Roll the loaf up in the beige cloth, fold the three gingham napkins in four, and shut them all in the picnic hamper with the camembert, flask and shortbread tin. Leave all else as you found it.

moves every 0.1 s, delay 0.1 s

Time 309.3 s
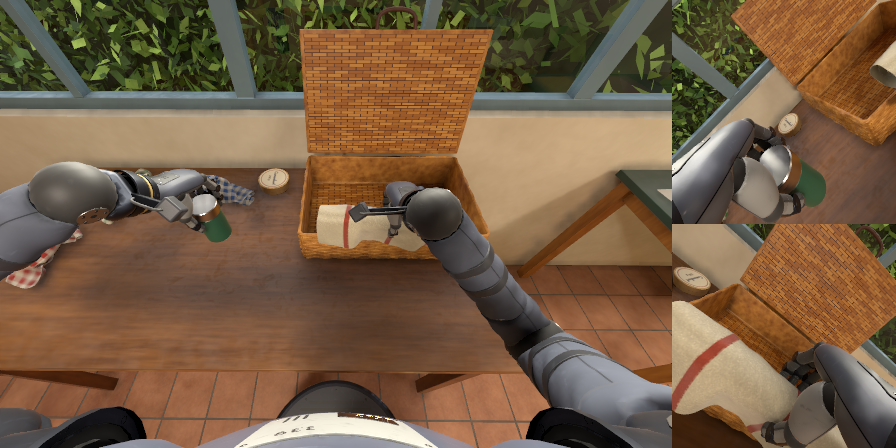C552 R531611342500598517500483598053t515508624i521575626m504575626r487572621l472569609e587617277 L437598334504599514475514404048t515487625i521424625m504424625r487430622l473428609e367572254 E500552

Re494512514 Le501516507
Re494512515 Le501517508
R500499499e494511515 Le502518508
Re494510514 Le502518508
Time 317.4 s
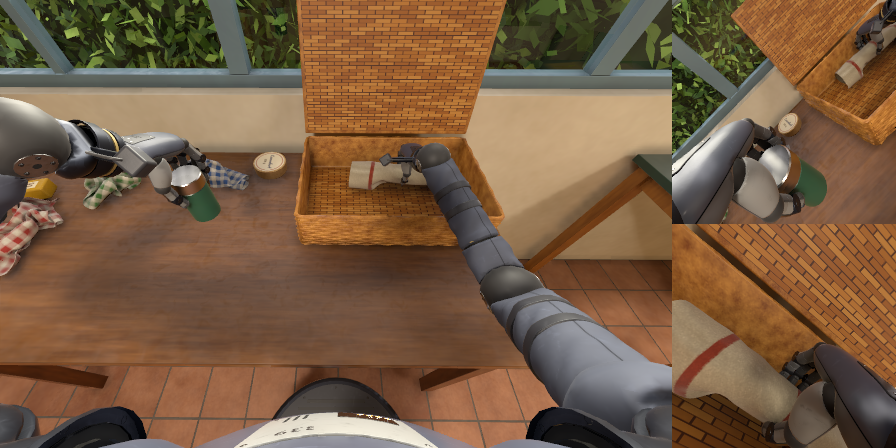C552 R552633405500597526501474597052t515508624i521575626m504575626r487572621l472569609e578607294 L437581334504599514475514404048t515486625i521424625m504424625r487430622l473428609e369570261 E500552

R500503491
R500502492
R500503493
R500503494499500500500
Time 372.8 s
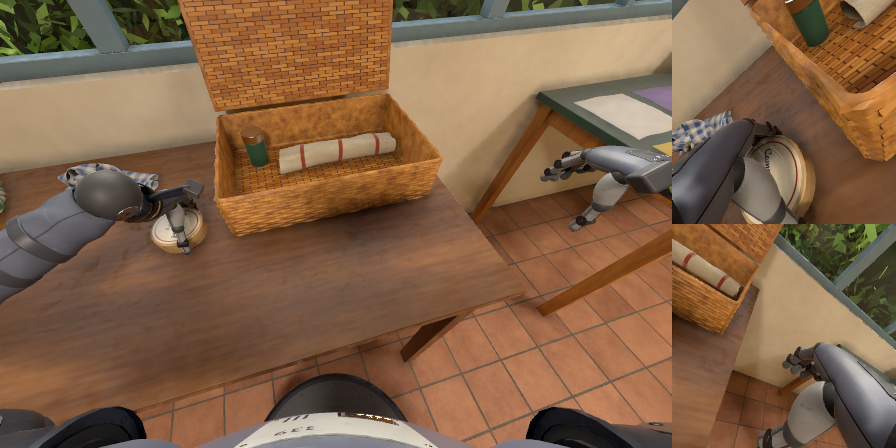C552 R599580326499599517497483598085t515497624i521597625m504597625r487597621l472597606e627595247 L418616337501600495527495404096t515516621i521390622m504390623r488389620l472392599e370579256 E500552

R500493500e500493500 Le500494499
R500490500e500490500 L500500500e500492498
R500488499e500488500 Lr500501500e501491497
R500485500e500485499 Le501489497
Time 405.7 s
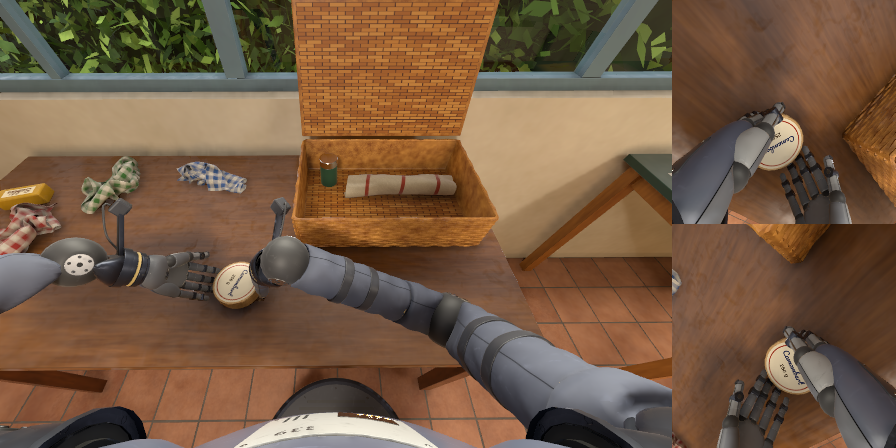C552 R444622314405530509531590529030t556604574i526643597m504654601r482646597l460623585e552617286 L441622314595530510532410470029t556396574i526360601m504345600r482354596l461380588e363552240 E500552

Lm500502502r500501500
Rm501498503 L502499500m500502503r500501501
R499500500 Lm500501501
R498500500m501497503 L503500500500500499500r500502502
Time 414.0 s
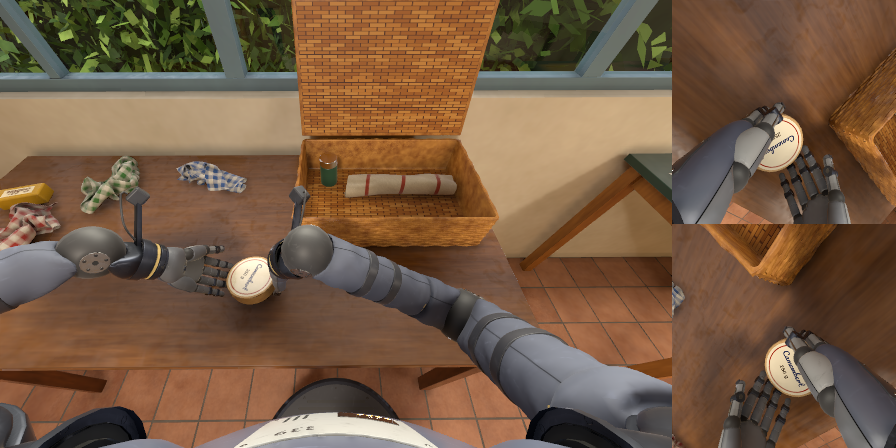C552 R455616314406532509533590529030t556604574i526643597m504653602r482645598l460623585e559616288 L453616314594532511533410471031t556396574i527356596m504346601r483354597l460379588e363557245 E500552

R517499499e521501496 L526498500r501502502
R518499499r501497502 L526498500
R519497499 L527498500r501503503
R520497499r501498501e519505489 L528497499
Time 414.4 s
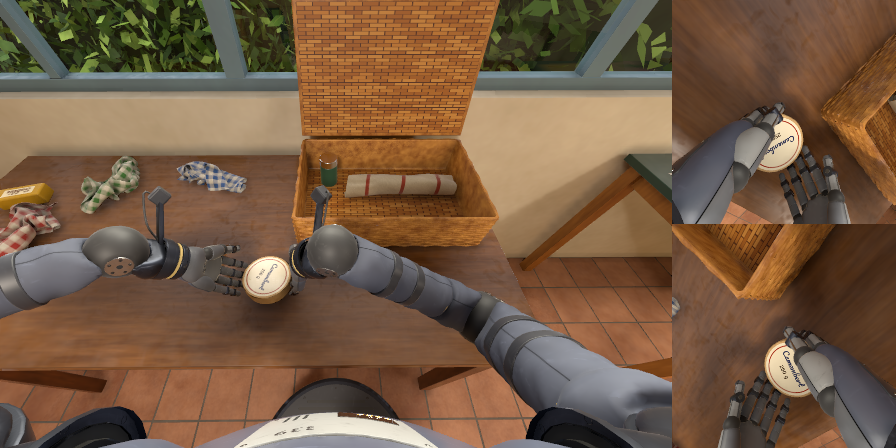C552 R464616314406532509533590529029t556604574i526643597m504653602r482645598l460623585e568616287 L462616314594532511533410471030t556396574i527356596m504346601r483355597l460379588e365562251 E500552

R520497499r501498502e515509484 L528496500r501503503
R520496499r501497503e512511480 L529496500m500509509
R521496500e511511479 L530496500
R522496500e514507482 L530496500m500509509
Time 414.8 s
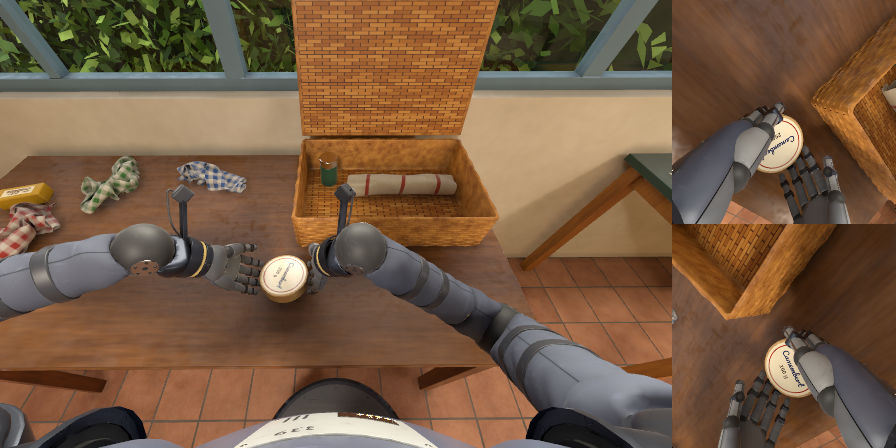C552 R474615314406532509533590529030t556604574i526643597m504653602r483644597l460623585e575619281 L472615314594532511534410471030t556396574i527356596m504346602r483355597l460379588e368568260 E500552

R522496500 L530496500
R521495500r501498503 L530495500
R521496499m499492508 L530495500
R522496499 L530495501
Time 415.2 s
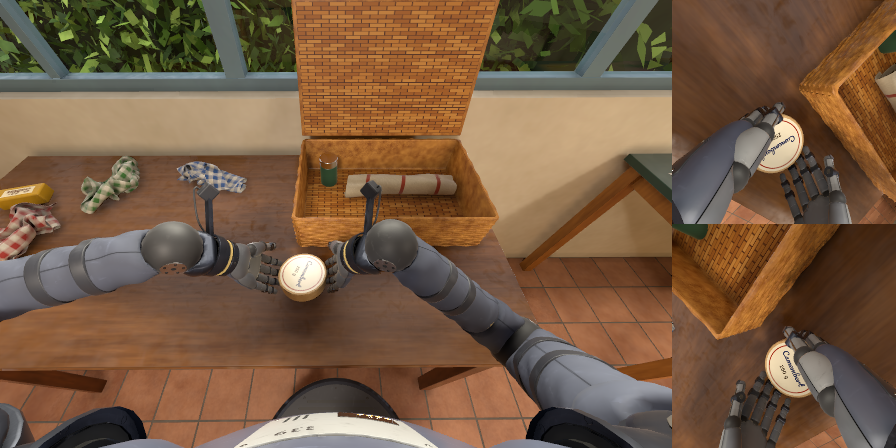C552 R485613315406532509533590529029t556604574i526643597m504653602r483644597l460623585e582620277 L483614315594532511534410471030t556396574i527356596m504347602r483356598l460379588e374575270 E500552

R522496500r500498502 L530496501e519513524
R521495500r500499502 L530496500e520511524
R521495500 L530495500r500502503
R521495500m500491509 L529494500e523517519
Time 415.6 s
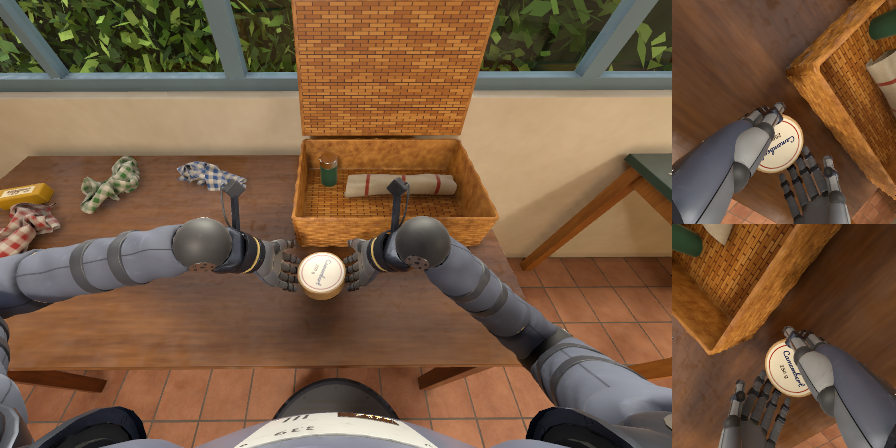C552 R495612315406532509533590529030t556604574i526643597m504654601r482645597l460623585e591618273 L494612315594532511534410471030t556396574i527356596m504347602r483355598l460379588e381580280 E500552

R521494500r501497503 L528493500e525521515
R520492500m500491510r502496504 L528492501m500509510r501502502e526523513
R518490500r502497503 L527489501r501501501e527522512
R517487501r501498502 L525486501e527520511
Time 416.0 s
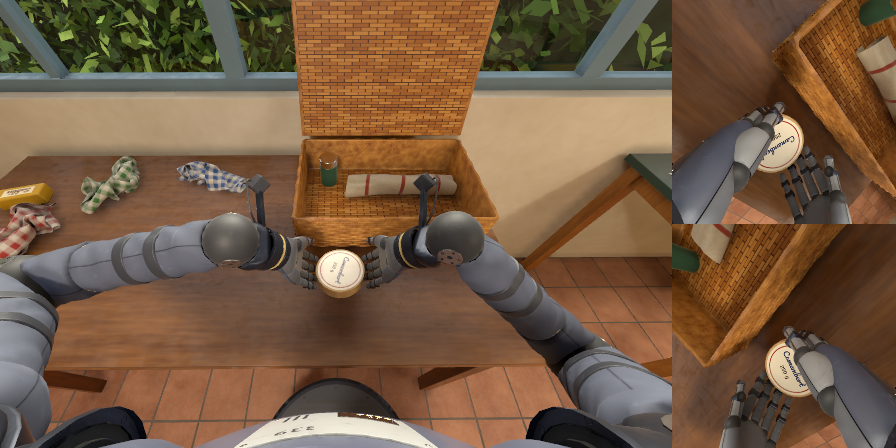C552 R506610316406532509533590529030t556604574i526643597m504654601r482645597l460623585e601614269 L504610316594532510534410471030t556396574i527356596m504346602r482355598l460379588e392587288 E500552

R516484501r501498502 L523484502r501503502e528518511
R515482502m500492509 L523483503r501503503e529517510
R515482502 L523483502e530516510
R515482502m500493508 L523482502r501503503e531515509
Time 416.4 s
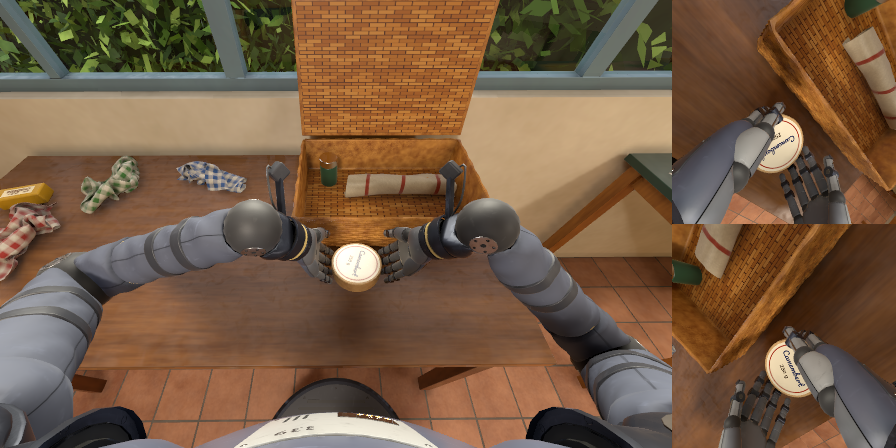C552 R514604317406532509533590529030t556604574i526643597m504654601r483645597l460623585e607609269 L513604317594532510534410471030t556396574i527356596m504346602r482356598l460379588e403594293 E500552

R515482502m500491509 L523482503r501502503e530510510
R515482502m500490510 L523481503m501509509e528504511
R515483502m500491509 L523481502e528503511
R514483502m500491509r501497503 L522482502r500502502e529504509
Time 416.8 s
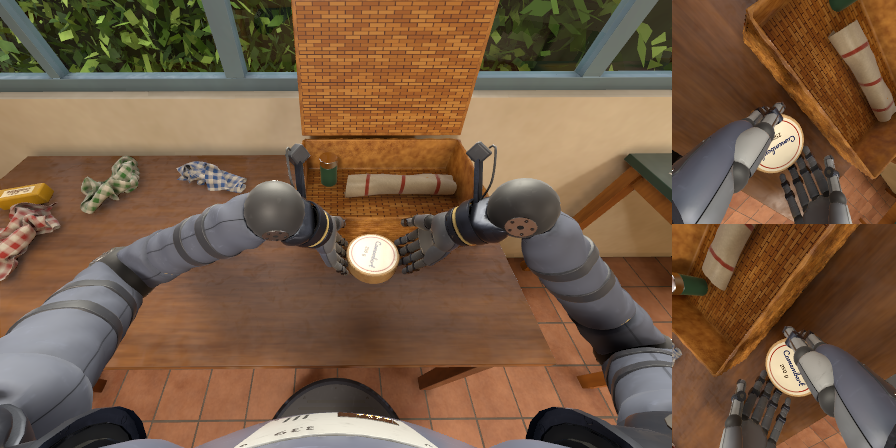C552 R522597318406532509533590529030t556604574i526643597m504654601r483645597l460623585e613604269 L521597318594532510534410471030t556396574i527356596m504346602r483355598l460379588e416597299 E500552

R514484503m500490510 L522483504m500508508r500501501e528503508
R514485505r500497504 L522484506m500509508e526500507
R514487509r500497504e512487496 L521487509r500502502
R513490513e511487498 L520490513
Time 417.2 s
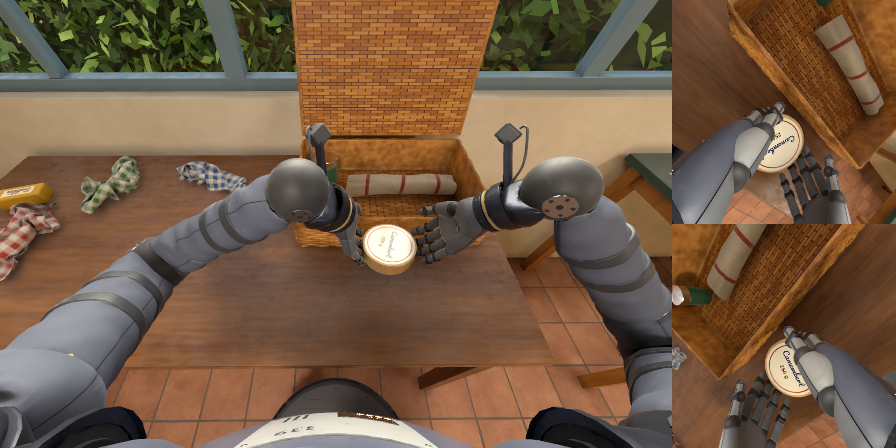C552 R530590320406532509533590529030t556604574i526643597m505654602r483645597l460623585e618599268 L529590320594532510534410471030t556396574i527356596m504346601r482355597l460379588e427596303 E500552

R512494516e506492499 L520493516m500510510
R511496518 L519495518m500509509r501502502
R511497519m499490509r501498503 L519496519
R511497519 L519496520
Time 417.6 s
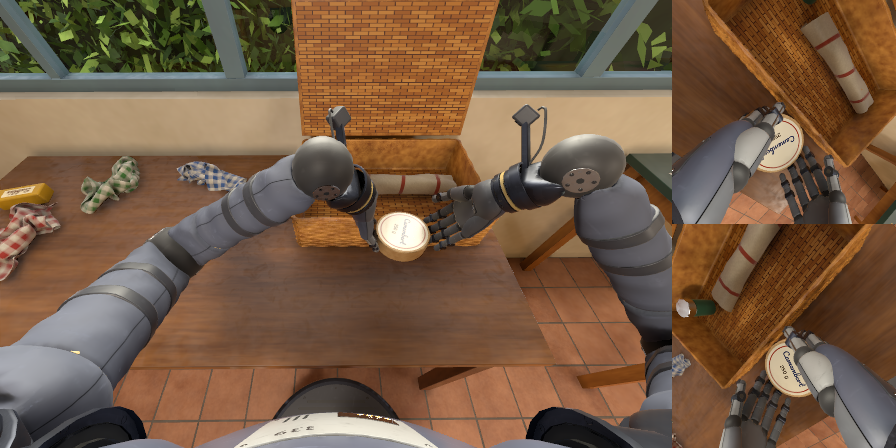C552 R537587327406532509533590529030t556604574i526643597m505653602r482645598l460623585e621594268 L535588326594532510534410471030t556396574i527356596m504346601r482355597l460379588e434593306 E500552

R511497519 L518496520
R511497520m499489510r501494506 L518496520m500509510r501503503
R510497520m499489511r501498502 L518496520
R510498520r501495504 L519497519m500511511r501503504
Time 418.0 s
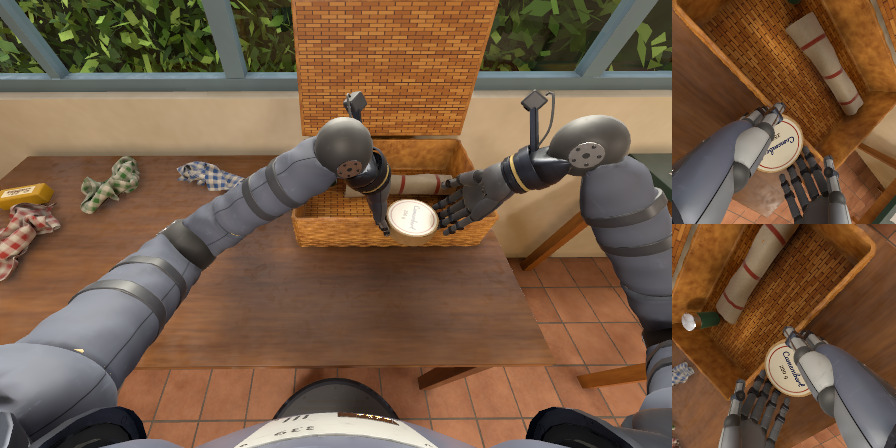C552 R543586335406532509533590529029t556604574i526643597m504652602r482644599l460623585e621592270 L542587335594532510534410471030t556396574i527356596m504346601r482355597l460379587e440591309 E500552

R510498520r501499501 L519497520m500510511r501504504
R509499520m500490510r501499501 L518498520r501503504
R508500521m500491509 L517498520
R507501521 L516499521m500509509
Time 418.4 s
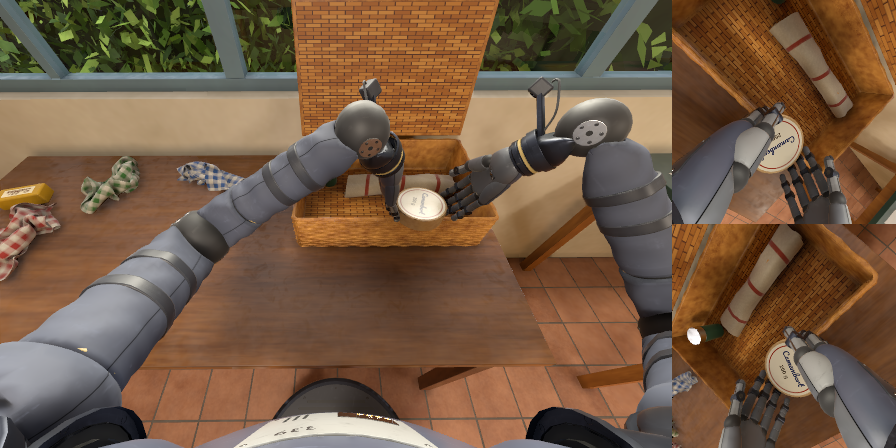C552 R549586344406532509533590529029t556604574i526643597m504653602r482645598l460623585e620591273 L548586344594532510534410471030t556396574i527356596m504346602r482355597l460379587e446588310 E500552

R507501521m500491510 L516500521l500500499
R507501521m500491510r501498502 L516501521e510489504
R508501522 L516501521m500510510l500500499e507483507
R507501522m500491509 L516500521l500497496e507481507
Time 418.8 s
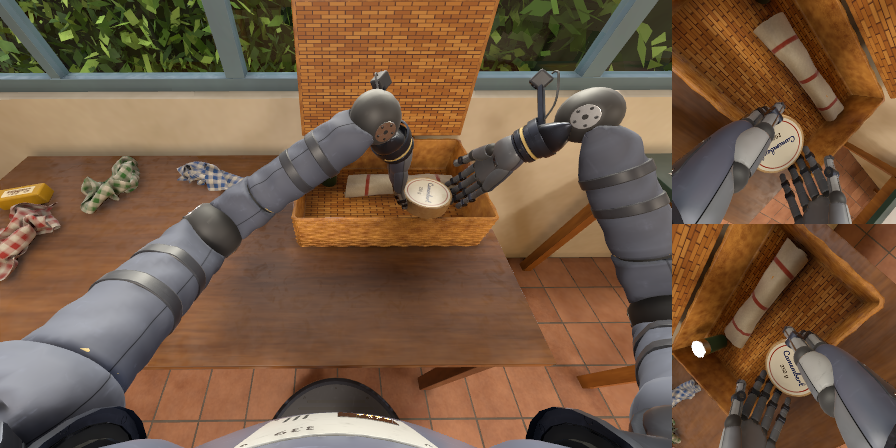C552 R554587353406532509533590529030t556604574i526643597m504654601r482645597l460623585e618590277 L553587353594532510534410471030t556396574i527356596m504346602r482355598l461380589e451584312 E500552

R507502521 L516500521e509481506
R507502520 L515500520r501502502e510482505
R505504519m500490510 L514502518m501510509e509485503
R504505517 L513504516e509487502
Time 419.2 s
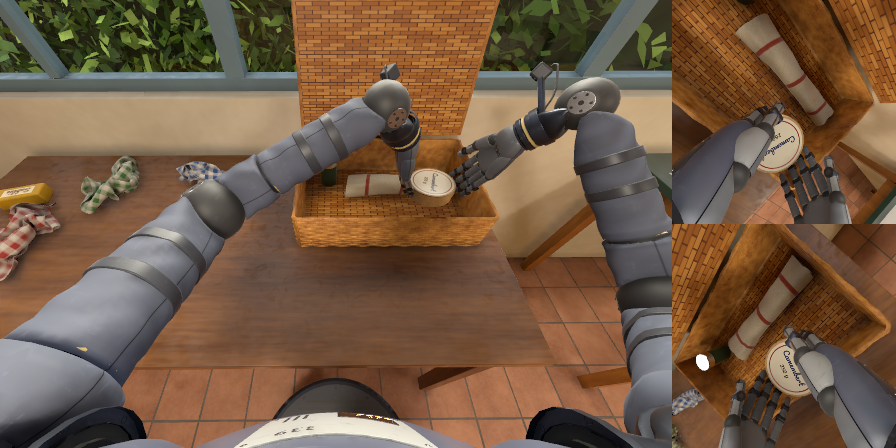C552 R560587363406532509533590529030t556604574i526643597m504654601r483645597l460623585e616588282 L558588363594532510533410471030t556396574i527356596m504347602r482356598l461380588e454575315 E500552

R502509512r500498503 L511508512e507489502
R499514507 L508512507m500510510r500502502e503494501
R497517503m499490510 L506515503m500509509e500497501
R496518501r500498502 L505517500e498499501
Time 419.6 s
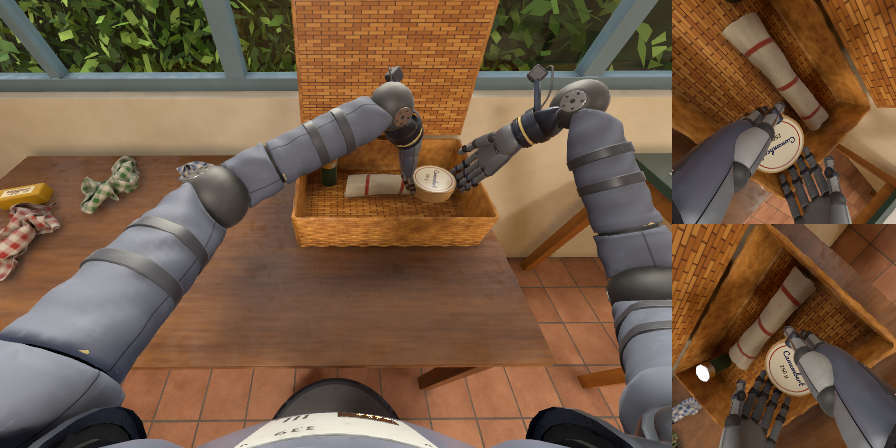C552 R563592369406532509533590529030t556604574i526643597m505654602r482645597l460623585e614588284 L561592368594532511534410471030t556396574i527356596m505347602r483355598l461379588e457569316 E500552

R495520500r500499501 L504518499m500510510e498500501
R495520499 L504518499e497500500
R495520499r501497502 L504519499m500511511e498500500
R495520499 L504519499r501502502e500501500
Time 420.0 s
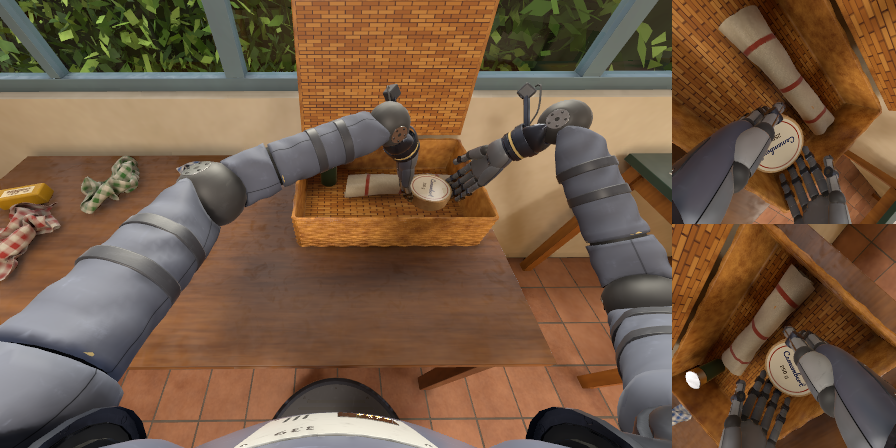C552 R563600369406532509533590530030t556604574i526643597m504654602r482645597l460623585e613591282 L561600369594532511534410471030t556396574i527356596m505347602r482355597l461379588e456568316 E500552

R495518499 L504517499m500510511l499498497e500504499
R495516499r501497504 L504514498m500510510e502507499
R495511499r501498503 L504509498r501502502
Rr501497504 L504503498m500509509r501502503
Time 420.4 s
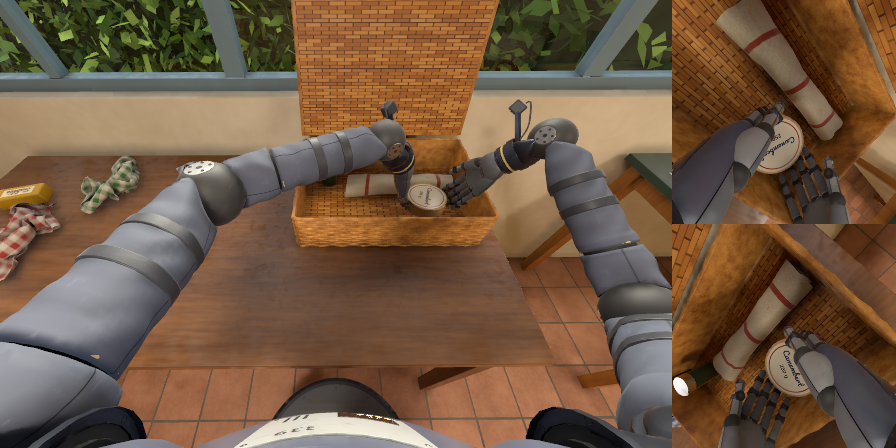C552 R563608369406532509533590529030t556604574i526643597m504653602r482644597l460623585e613594280 L561608369594532511534410471030t556396574i527356596m504347603r482356598l461380588e455568316 E500552

Rm500490510r501498503 Lm500509509
Rr501498502 Lr500501502
Rr501498502
Rm500490510 Lr500501501
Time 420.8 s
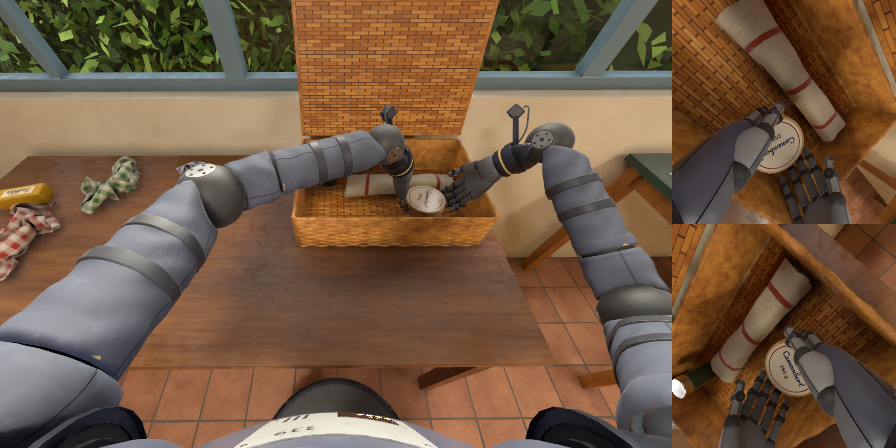C552 R563609369406532509533590529029t556604574i526643597m504653602r482644598l460623585e613595280 L561610369594532511534410471030t556396574i527356596m505347603r482355598l461380588e455569316 E500552

R495501499r501499502 L504500498r501503502
R495503499 L504502498m500509509r501502502
R494503499 L504502498r501501501
Rr501498502 Lm500508508
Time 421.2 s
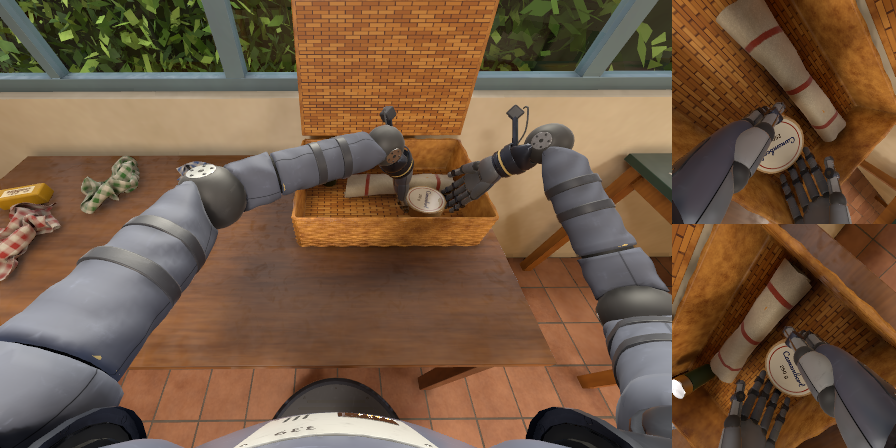C552 R563610369406532509533590529029t556604574i526643597m504653602r482645598l460623585e613595280 L561610369594532511533410471030t556396574i527356596m504347603r482356598l461380588e455570316 E500552

R495500499r501497503
Rr501498502
Rr501499501
Rm500491509 L505498499
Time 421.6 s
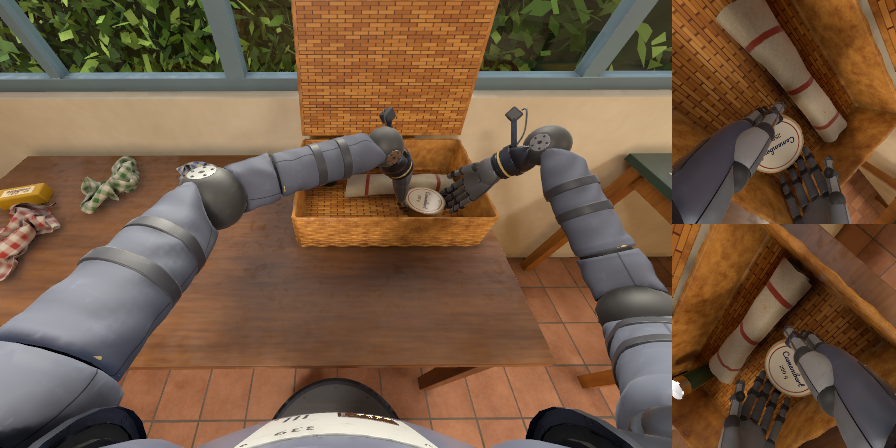C552 R563611369406532509533590529029t556604574i526643597m504653602r482644598l460623585e613595280 L561611369594532511533410471030t556396574i527356596m504347602r482355597l461380588e455570316 E500552

R495501500 L505500499
R495503500r501499501 L504502498
R495506499m500491509 L504505498
R495509499r501499501 L504508499
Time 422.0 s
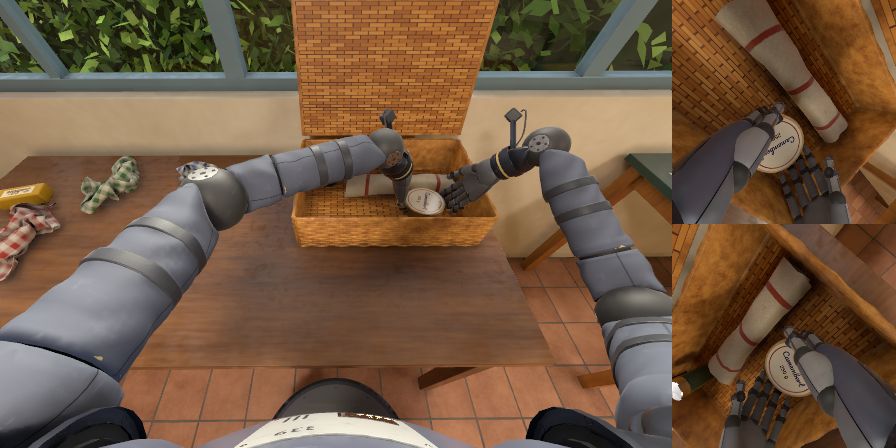C552 R563612369406532509533590529029t556604574i526643597m505653602r483645598l460623585e612595280 L561612369594532511533410471030t556396574i527356596m504347602r482355597l461380588e456570316 E500552

R495510499 L504509499
R495510499 L504509499
R495510499 L504509499
R495510499 L504509498
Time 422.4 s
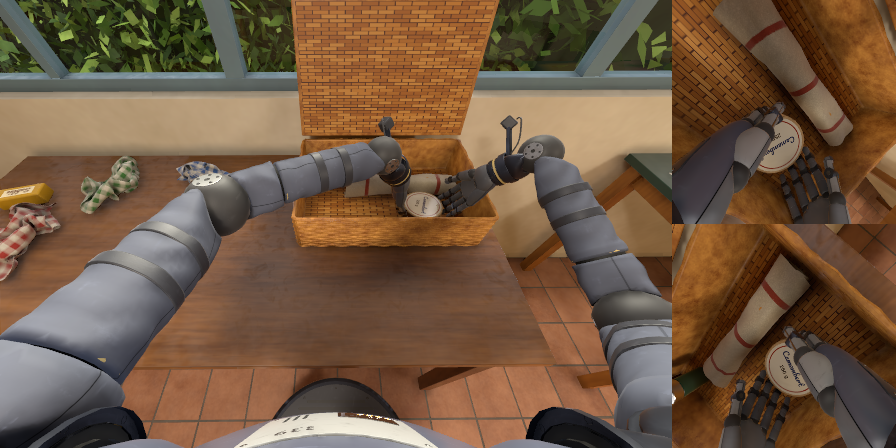C552 R563616369406532509533590529029t556604574i526643597m505653602r483645597l460623585e612597279 L561617369594532511533410471030t556396574i527356596m504347602r482355597l461380588e456573315 E500552

R495508499r500499501 L504507498
R495506499 L504504498m499509509
Rm500492509 L504501499
hold
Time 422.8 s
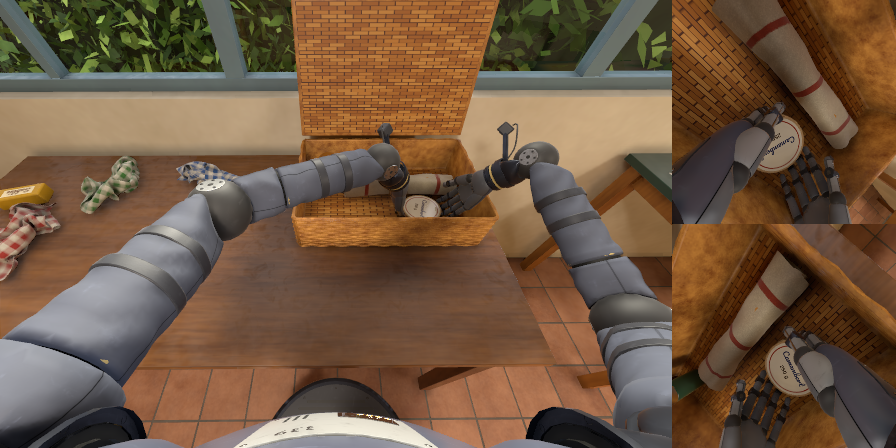C552 R563619369406531509533590530029t556604574i526643597m505653602r483645597l460623585e611598278 L561620369594532511533410471030t556396574i527356596m504347602r482355597l461380588e457575314 E500552

R495500499
L504498498m500509509
Rm500490510
R496499499 L503498498
R498499499m499490509 L501498499
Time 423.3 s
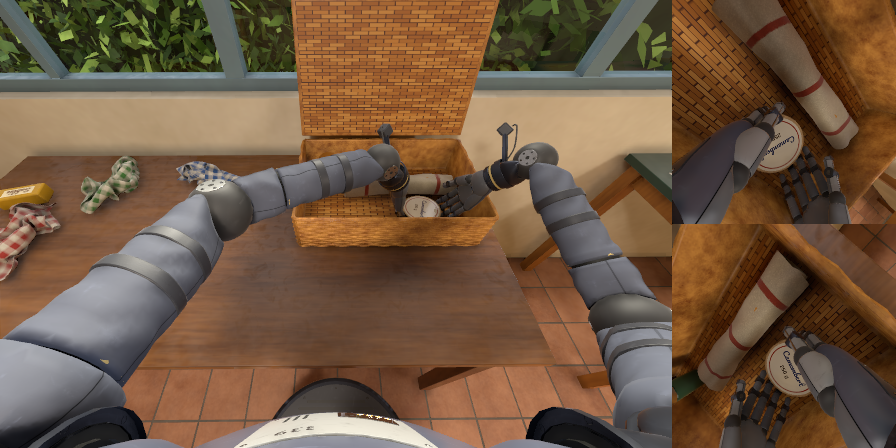C552 R563620369406531509533590530030t556604574i526643597m505654602r483645597l460623585e611598278 L561620369594532511533410471030t556396574i527356596m504347602r482355597l461380588e457575314 E500552

R500499499m499492507 L498498499m501509509
R503499499m500492507 L496498499
R504499499 L495498499m501507507r500501502
R505499499m500493506r500501500 L495499499r499500500
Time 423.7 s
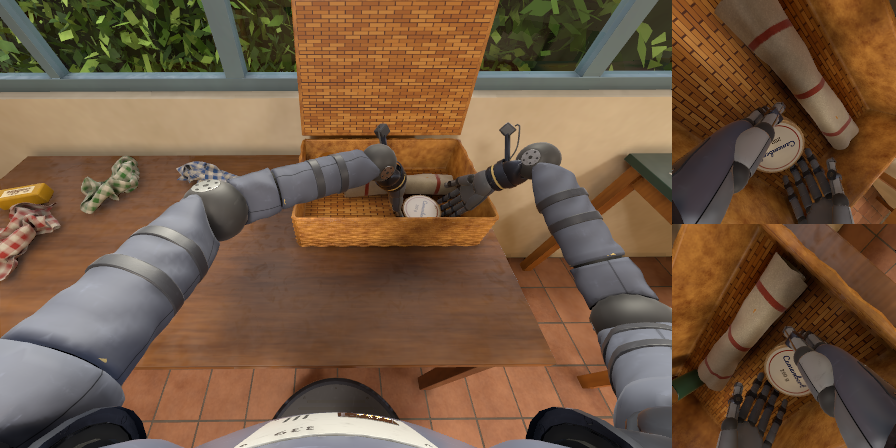C552 R564619369405530509532590530028t556604574i526643597m504650605r483644598l460623585e612598278 L560620369595531510532410471028t556396574i527356596m504350606r483356599l461379588e455575314 E500552

R505499499m500495505 L495499499r499499499
R504499499m500497503 L496499500r500498497
R502500500m501500501r500501498 L497499500r500497496
R501500500 Lm500499499
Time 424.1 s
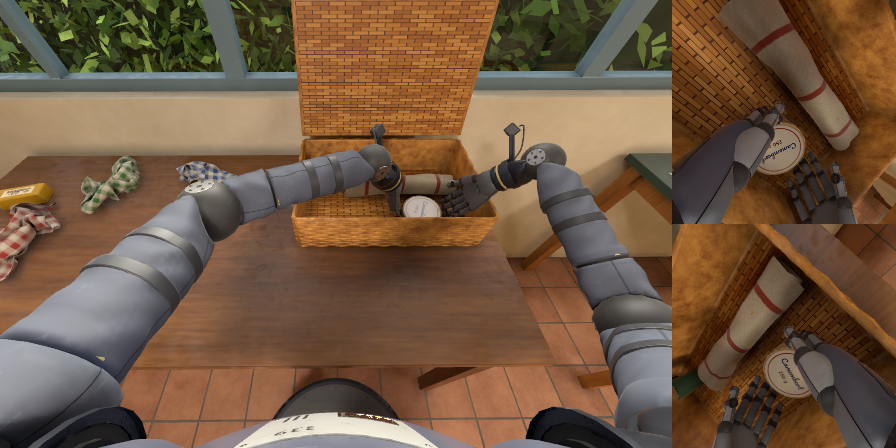C552 R566619369405530509531590530026t556604574i526643597m504646609r483645598l460623585e612598278 L558619369595530510531410471027t556396574i527356596m505353609r482357600l461379588e452576315 E500552

Rm501500500 Lm500498498
Rm500503497r500501498 Lm500494494
Rm500504496 Lm500494494r500498497
R500498500m500505495
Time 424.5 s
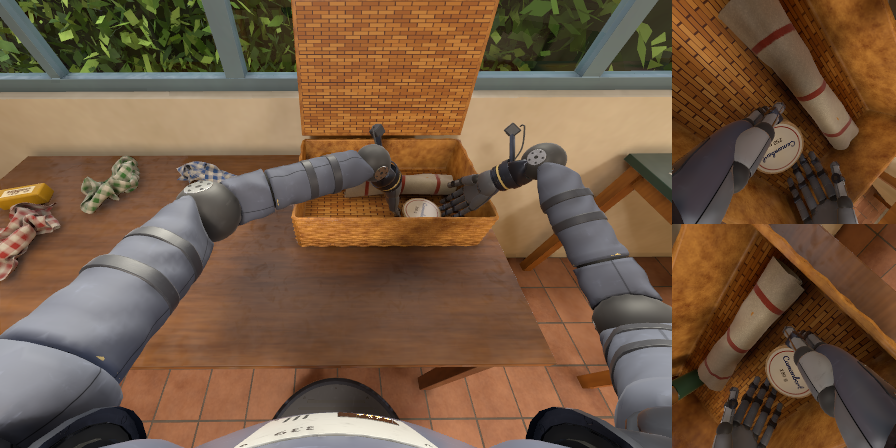C552 R566619369405529509531590530027t556604574i526643597m505649607r483643600l460623585e612598278 L558619369595529510531410470029t556396574i527356596m505350605r483357600l461379588e452576315 E500552

R500495500m500504496
R500488500
R500481499r499503497
R501475500
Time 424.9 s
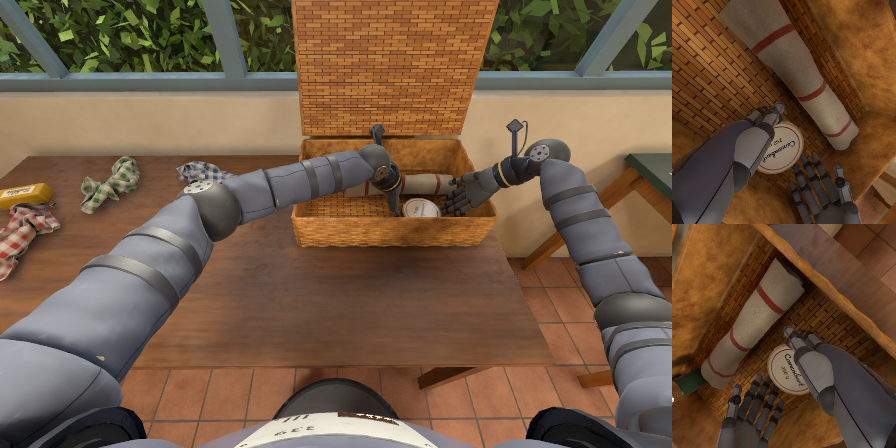C552 R566616369405529509530591530030t556604574i526643597m505653602r483642601l460623585e612597278 L558619369595529510531410470030t556396574i527356596m505347602r483358601l461379588e452576315 E500552

R501473500r499503496
R500473500r500502497
R500472500r500500499
R501472500r500499501
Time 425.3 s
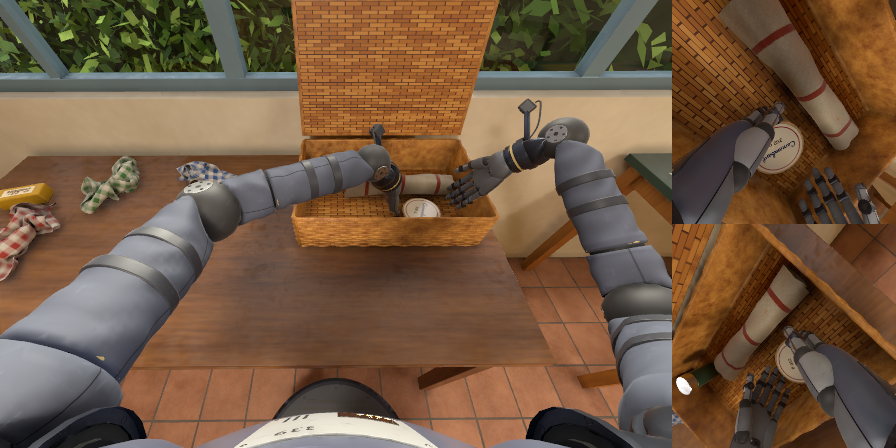C552 R567604369405529509531590530030t556604574i526643597m505654602r482646596l460623585e614593280 L558619369595529510531410470030t556396574i527356596m505347602r483358601l461379588e452576315 E500552

R501472500r500499501
R501473499
R501474497500500500500
R504478491
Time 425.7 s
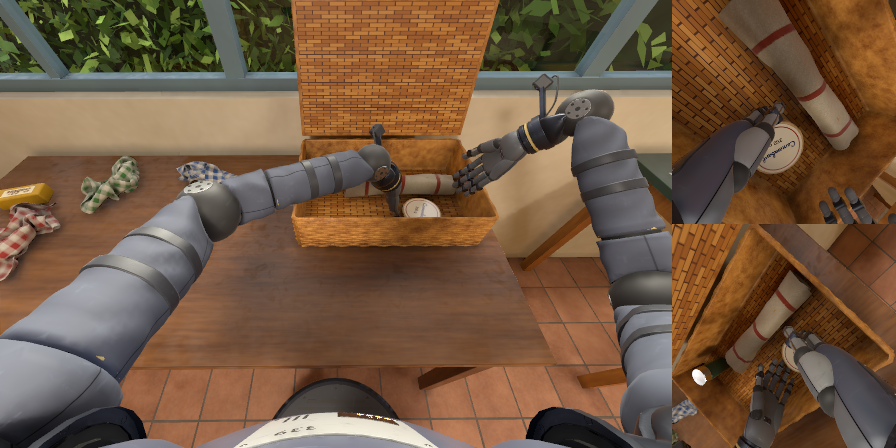C552 R567593369405529509531590530030t556604574i526643597m505654602r482645598l460623585e615589283 L558619369595529510531410470030t556396574i527356596m505347602r483358601l461379588e452576315 E500552

R508483484
R512488477
R514491473
R514492471
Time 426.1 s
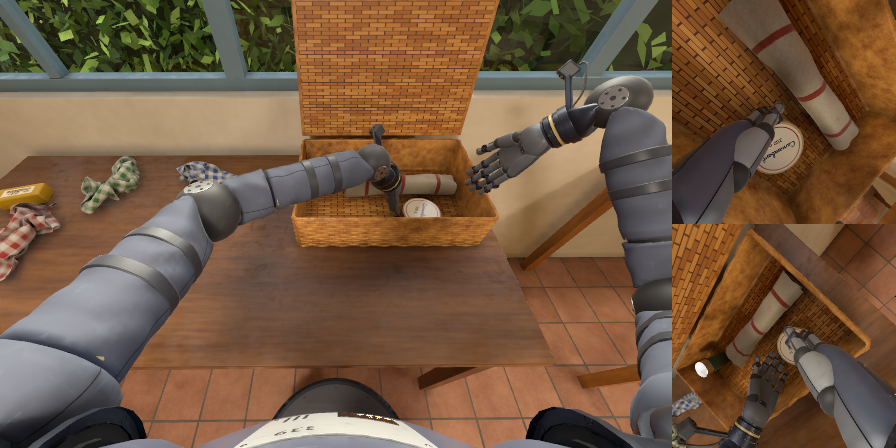C552 R571586361405530509531590530030t556604574i526643597m505654602r482645597l460623585e619587280 L558619369595529510531410470030t556396574i527356596m505347602r483358601l461379588e452576315 E500552

R514492471
R514492472
R514492472
R514492472
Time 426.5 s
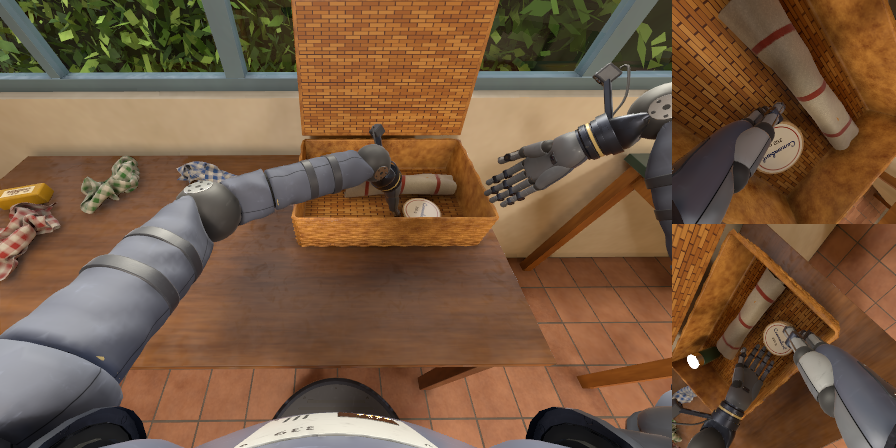C552 R577583351405530509531590530030t556604574i526643597m505654602r482645597l460623585e626585269 L558619369595529510531410470030t556396574i527356596m505347602r483358601l461379588e452576315 E500552

R515492472 L500500500
R514492473
R512493476
R508495483
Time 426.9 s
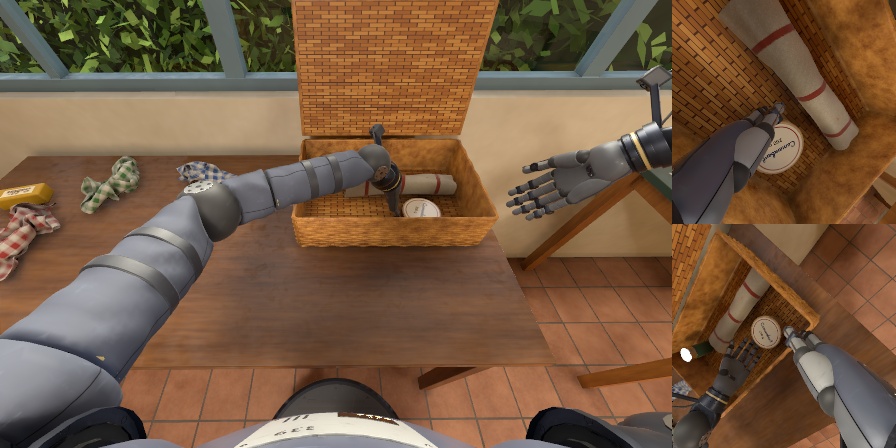C552 R584579337405529509531590530030t556604574i526643597m505654602r482645597l460623585e632581256 L558619369595529510531410470030t556396574i527356596m505347602r483358601l461379588e452576315 E500552

R504497491
R501499497
hold
hold
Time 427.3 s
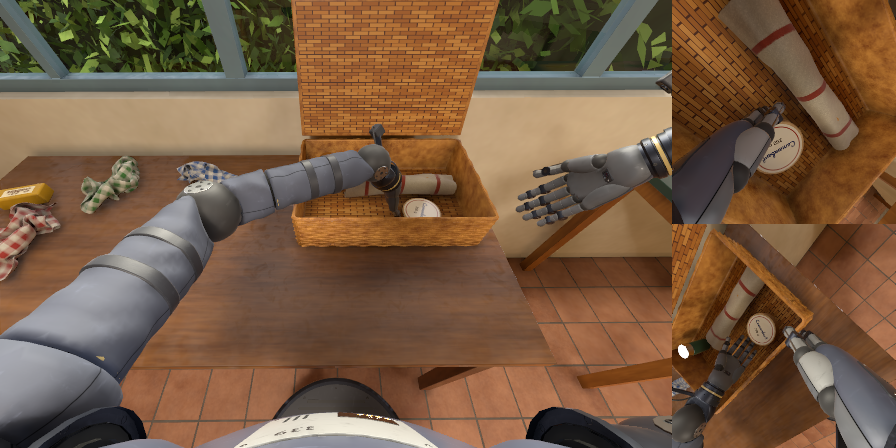C552 R585578334405529509531590530030t556604574i526643597m505654602r482645597l460623585e634580252 L558619369595529510531410470030t556396574i527356596m505347602r483358601l461379588e452576315 E500552

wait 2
L502500500
L506500500e507496501
L510499500
L512499500
